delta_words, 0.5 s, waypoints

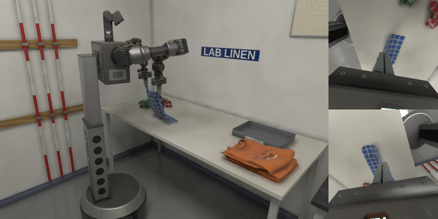R -36 454 1747, 4 99 10, -88 8 -47, 2. L -157 454 1977, 11 99 -2, 88 -9 47, 2. Base. Camera 736, 0 32 95, 100 -1 0

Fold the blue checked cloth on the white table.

R right 11 up 95 away 1 ccw 2 tipright 1 close 2 L right 12 up 95 tipaway 2 tipright 3 close 2 B500500500
